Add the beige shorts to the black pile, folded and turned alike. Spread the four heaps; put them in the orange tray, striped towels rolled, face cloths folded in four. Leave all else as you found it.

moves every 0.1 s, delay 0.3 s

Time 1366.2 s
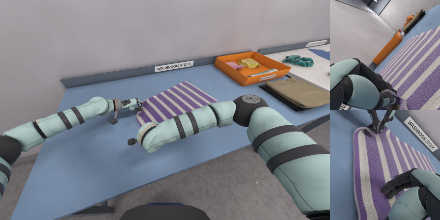C548 R489621316500600502510498599054t512507604i517573606m503572605e558560301 L465616354543586526426550455000t514465605i519458605m503460606e388573275 E500536

R501501496m500495500 L503498496
R501501496t501504500i500496500m500495500 L503499496
R501501496t501504500i500495500m500495500 L503499497
R501501495i500495500m500495500 L503498497
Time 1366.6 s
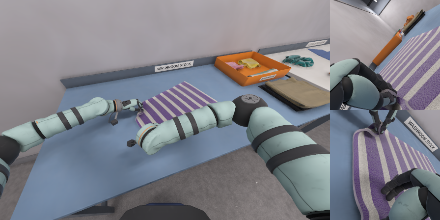C548 R488621314500600502510498599045t512511604i517570606m503568605e558560301 L466616353543586527426550455000t514465605i519458605m503460606e388573275 E500536

R501501495t500504500i500495500m500495500 L503498496
R500501495t500503500i500495500m500495500 L503498496
R500501495t500503500i500495500m500495500 L503498496
R501501495t500503500i500495500m500495500 L503498496
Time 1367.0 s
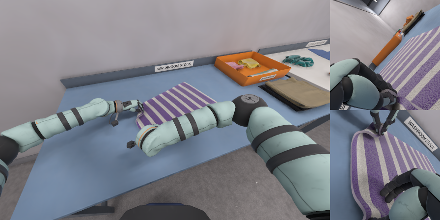C548 R488621313500600502510498599036t513515604i517565605m503563605e558560301 L467616352543586526426550455000t514465605i519458605m503460606e388572275 E500536

R501501495t500503501i500494500m500495500 L503498496
R500501495i500494500m500495500 L503499496
R500501495t500503501i500494500m500495500 L503499496
R501501495t500503500i500494500m500495500 L503498497
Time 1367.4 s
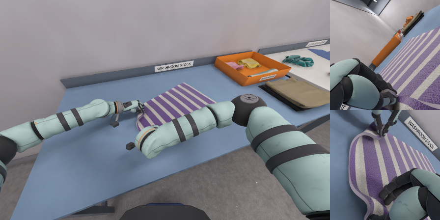C548 R488621312500600502510498599027t513520604i517560605m503558605e557560301 L468616350543586527426550455000t514465605i519458605m503460606e387571275 E500536

R501501495t500504500i500494500m500495500 L503498497
Rt500504500i500494500m500495500 L502498497
Ri500493499m500495500
Rt500504500i500493499m500495500
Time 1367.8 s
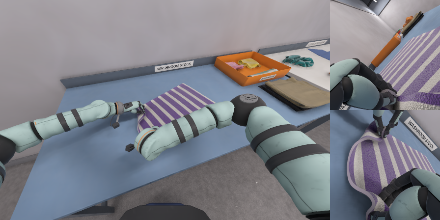C548 R488621311500600502510498599016t513525604i517554606m503553605e557559301 L469616349543586526426550455000t514465605i519458605m503460606e387571275 E500536

Rt500505500i500493500m500495500 L501499499
Rt500505500m500495500
Rt500506500i500493499m500494500
R501502498t500503499i500492497m500494499
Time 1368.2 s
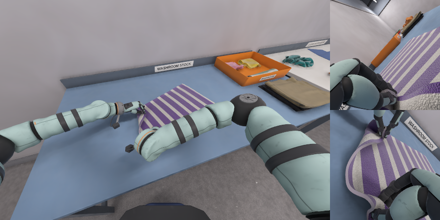C548 R488621310500600502510498599007t513528605i517548605m503548605e556559301 L469616349543586526426550455000t514465605i519458605m503460606e387570275 E500536

Rt500505499i500495499m500498499
Rt502520493i499486495m501493497
Rt504534484i497478489m501489494
Rt506542474i495472483m502485491
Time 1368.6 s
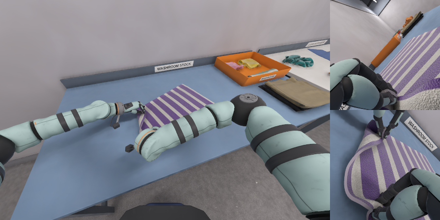C548 R488621310500600502510498599003t513529606i518544606m503544606e556559301 L469616349543586526426550455000t514465605i519458605m503460606e387571275 E500536

Ri493475484
Rt506541475i495473484
hold
hold
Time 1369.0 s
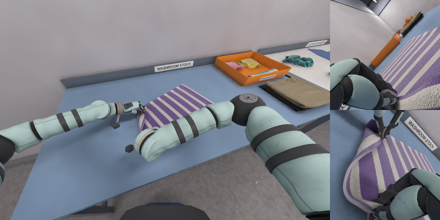C548 R488621310500600502510498599000t513531605i520542605m503542606e556559301 L469616349543586526426550455000t514465605i519458605m503460606e387571275 E500536

Ri496473483 Le502512497
L502498499e503523493
Le505528492
Le507531491
Le510533490
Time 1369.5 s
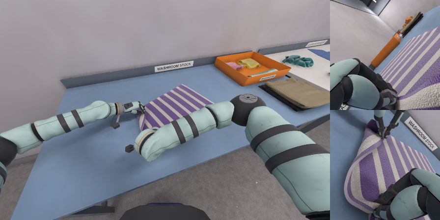C548 R488621310500600502510498599000t512532605i518542606m502542605e556559301 L469616349543586526426550455000t514465605i519458605m503460606e387573274 E500536

Le513532490
L500499499
hold
hold
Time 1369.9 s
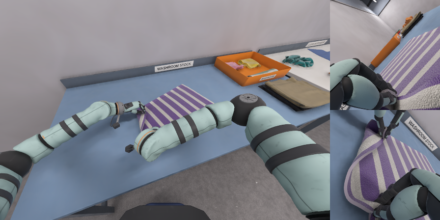C548 R488621310500600502510498599000t512532605i518542606m502542605e556559301 L469616349543586526426550455000t514465605i519458605m503460606e390585270 E500536

hold
R502497500 L500494499500499500500
R502493500501499500500 L499489499500497500500
R502490500502499500500 L499488498500497500500
R503489500502499500500 L499488497500497500500
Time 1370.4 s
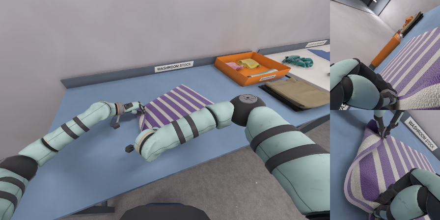C548 R488622310500600502510498599000t512532605i518542606m502542605e556560301 L469616349543586526426550455000t514465605i519458605m503460606e391590269 E500536

R503489500502499500500 L498488498500497500500
R503488500502499500500 L499488498500497500500
R503488501502499499500 L499488498500497501500
R503489501502499499500 L499488498500497501500
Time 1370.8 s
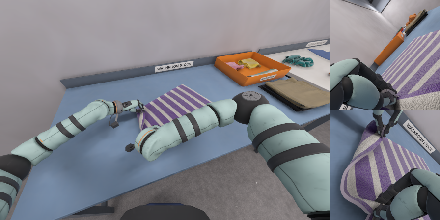C548 R489618311500600504509496600000t512532605i518542606m502542605e557557301 L468612348542586528429550451000t513465605i519458605m503460606e389586268 E500536

R505486503503498500500 L498484499500496500500
R509481505504496500500 L499480498500496500500e497494501
R511479506504496500500 L500478498500495500500
R511480507504496500500 L500478498500495500500
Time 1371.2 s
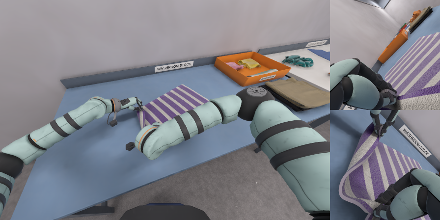C548 R490614311501600507507493600000t512532605i518542606m502542605e558554301 L467607348540587530431550448000t513465605i519458605m503460606e386583268 E500536

R510480507505496500500 L500478499500496500500
R510480506505496500500 L499479499500496500500
R510480506505496500500 L499479498500495500500
R510480506504496500500 L500478498500495500500
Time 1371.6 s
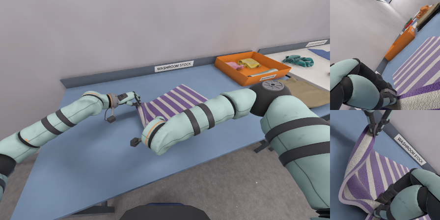C548 R494605315500599513501487599000t512532605i518543606m502542605e565549301 L466598348538587533435550443000t513465605i519458605m503460606e384579268 E500536

R511480506504496500500 L499478499500496500500
R511479507505496500500 L500478499500496500500
R512476509505497500500 L501475499501495500500
R513473510506498501500 L502472500502495499500
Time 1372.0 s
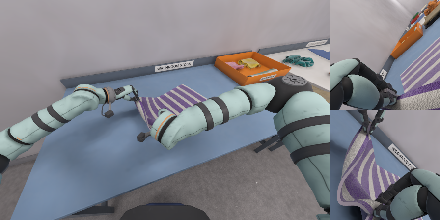C548 R498597318499598520495480598000t512532605i518543606m502542605e572545300 L465590348535587535439550439000t513465605i519458605m503460606e383575268 E500536

R514471510506498501500 L503470500502496498500
R514470511506498501500 L504470500502496499500
R514471511506498501500 L503469500503495499500
R514471511506498501500 L503470500503495498500
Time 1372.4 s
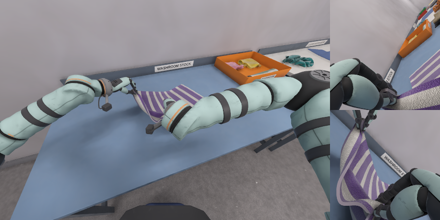C548 R503587323497596528490472595000t512533605i518543606m502542605e580540298 L465579348534586539444551435000t513465605i519458605m503460606e383571270 E500536

R513470511506498501500 L503470501502495498500
R513471511506498501500 L503470501502496499500
R514471511506498501500 L503470500502496499500
R514470511506498501500 L503470500502495498500
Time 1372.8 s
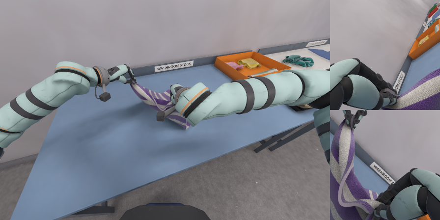C548 R508574328495593536487464592000t512533605i518543606m502542605e589536294 L466566349533583544450555433000t513465605i519458605m503460606e384567273 E500536

R513470511506498501500 L503470500503495498500
R513471510506498501500 L503470500503496499500
R513471510506497501500 L502470500502496499500
R513470511506497501500 L502469500502495498500
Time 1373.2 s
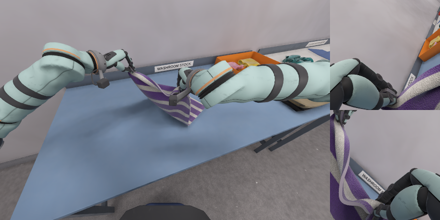C548 R514561334492590544485456588000t512533605i518543606m502542605e596532289 L467553350531582549455558432000t513465605i519458605m503460606e386561276 E500536

R510468509507499501500 L503467500503495498500
R507464507507499501500 L503464499504495499500
R505462506506499502500 L502462498504494499500
R504463505506499502500e502489494 L502462497504494498500
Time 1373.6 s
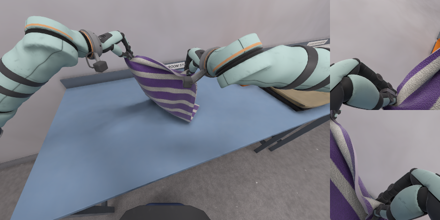C548 R520548340489585551482448584000t512533605i518543606m502542605e602530284 L468540351530579553461561431000t513465605i519458605m503460606e388555280 E500536

R505463505506499501500 L502462497504495498500
R505462506506499501500 L502462498504495499500
R505463506507499502500 L502463498504494499500
R505462506507499502500 L503463498504494498500i495527483
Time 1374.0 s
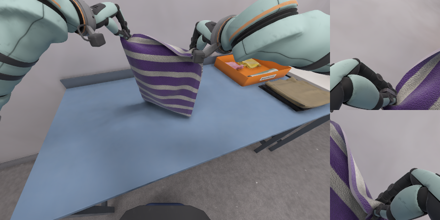C548 R522533343486580558482440578000t512533605i518543606m502542605e604525281 L469525351527575560469566431000t513464605i519458605m503460606e392547283 E500536

R505463506506499501500 L503463498504495498500
R505463505506499501500 L502463498504495499500
R504462505507499502500 L502463498504495499500
R504465505507499502500 L502465497504495498500
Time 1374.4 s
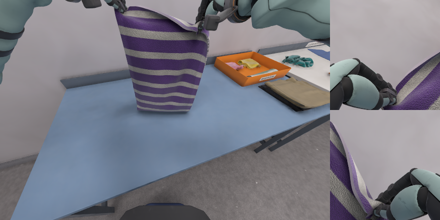C548 R524516347484574565482433572000t512533605i518543606m502542605e603522280 L470508351523571566476570433000t513464605i519458605m503460606e398538287 E500536

R503478503 L501478498
hold
L499498499
L499499498500499500500
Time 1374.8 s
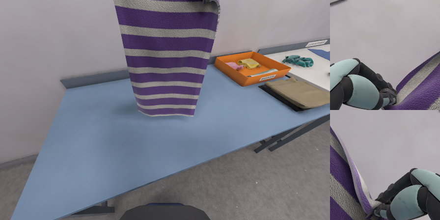C548 R526500350481568571483426565000t512533605i518543606m502542605e602519280 L471493351520567571482574435000t513464605i519458605m503460606e404529288 E500536

hold
L500498498
E500498
E500485
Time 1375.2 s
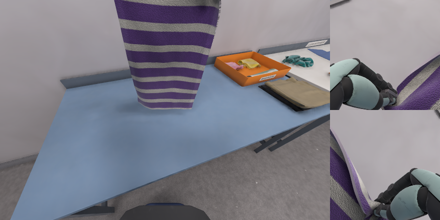C548 R526499351481567572483426565000t512533605i518543606m502542605e602519279 L471491351519567572483574435000t513464605i519458605m503460606e405528288 E500536

E500462
E500443
R500498498 E500441
E500460
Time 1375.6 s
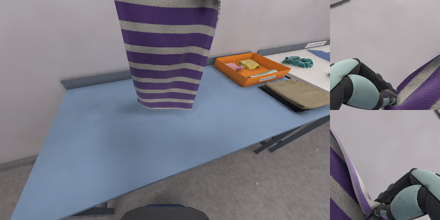C548 R526499351481567572483426565000t512533605i518543606m502542605e602519280 L471491351519567572483574435000t513464605i519458605m503460606e405528288 E500535

hold
hold
hold
hold
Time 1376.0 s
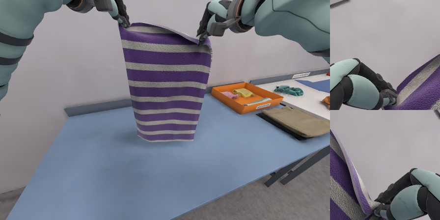C534 R526504349481567572483426565000t512533605i518543606m502542605e602524278 L471496349519567572483574435000t513464605i519458605m503460606e405533286 E500522

hold
hold
hold
B500495504
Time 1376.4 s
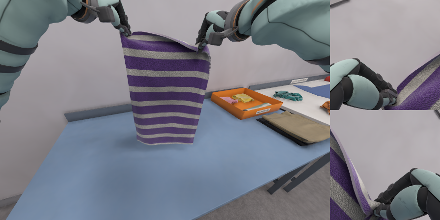C533 R526504349481567572483426565000t512533605i518543606m502542605e602524277 L471497349519567572483574435000t513464605i519458605m503460606e405534286 E500520

B500484512
B500472521
B501460529
B502450536
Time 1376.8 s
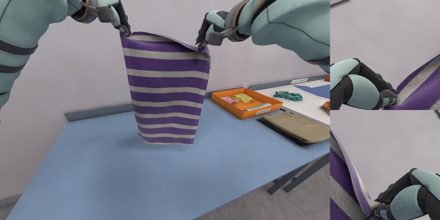C533 R526504349481567572483426565000t512533605i518543606m502542605e602524278 L471497349519567572483574435000t513464605i519458605m503460606e405534286 E500520

B502444541
B502440544
B502438545
B502440544
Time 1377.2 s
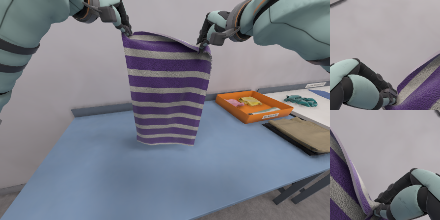C532 R527504349481567572483426565000t512533605i518543606m502542605e603525277 L471497349519567572483574435000t512464605i519458605m503460606e406533287 E500520

B502445541
B502451536
B501461528
B500473520
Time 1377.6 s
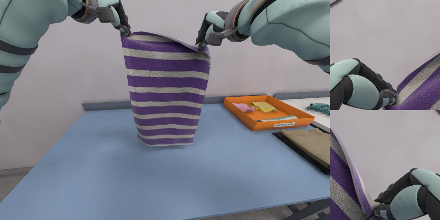C532 R526505349481567572483426565000t512533605i518543606m502542605e601524278 L471497349519567572483574435000t512464605i519458605m503460606e404534287 E500520

B500485511
hold
hold
hold
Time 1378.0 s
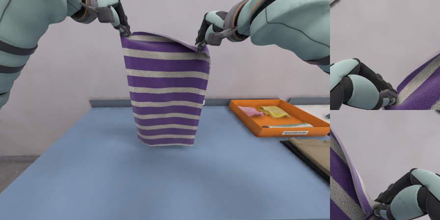C533 R526505349480567572483426565000t512533605i518543606m502542605e599524278 L470497349519567572483574435000t512464605i519459605m503459606e402534286 E500520

hold
hold
hold
hold
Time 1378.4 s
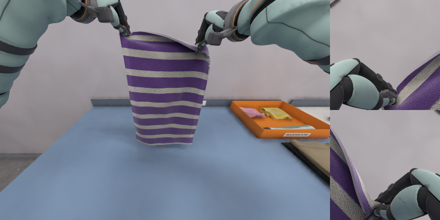C533 R526504349481567572483426565000t512533605i518543606m502542605e602524278 L470497349519567572483574435000t512464605i519459605m503459606e405534286 E500520

hold
hold
R498498508 L497499508501500500500
R497499518501500500500 L495499518
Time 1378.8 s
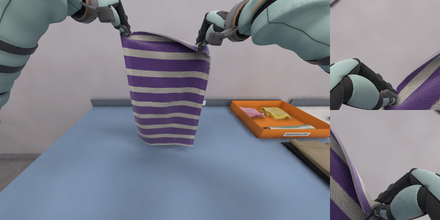C533 R526505349481567572483426565000t512533605i518543606m502542605e601524278 L471497349519567572483574435000t512464605i519459605m503459606e404534286 E500520

R496500523 L493499522
R495499523501500500500 L493499521501499499500
R495498521 L492498520502499499500
R496497520502499500500 L492498519
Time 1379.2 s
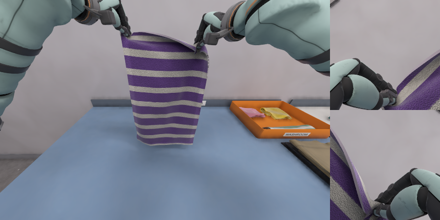C532 R525504353481567572483425564000t512533605i518543606m502542605e599525280 L469497353519566572483575436000t512464605i519459605m503459606e405535287 E500520

R497497521 L493498520502500500500
R497498521502500500500 L493498521
R497499522 L493498521501499500500
R497499522 L493499520501499500500
